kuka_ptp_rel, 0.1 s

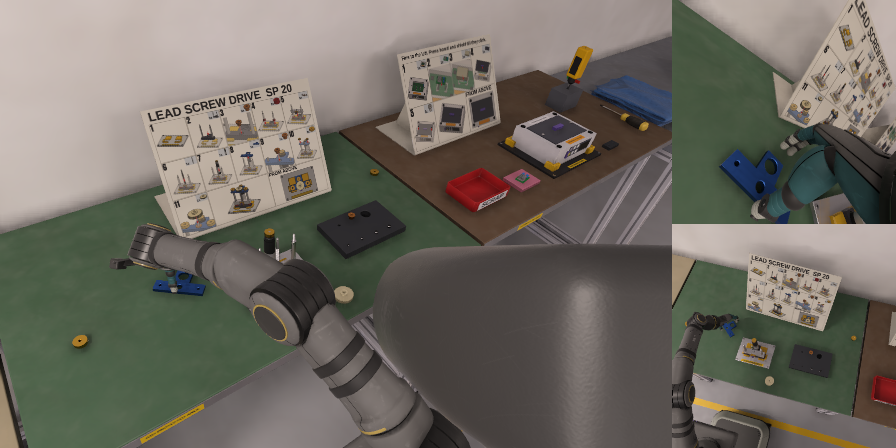R joints -18 50 0 64 -41 52 79, 646 99 33, 1 -1 -100, 77 -64 2, 70, tips 12 -2 105, 20 80 106, 5 80 105. Torso joints 498. Base. Camera -46 282 788, 57 -49 -66, -59 -80 9

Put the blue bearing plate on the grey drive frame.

PTP_REL {A1 -0.05, A2 0.33, A3 -0.11, A4 0.06, A5 -0.10, A6 -0.33, A7 0.27}
GRIP(69.6)
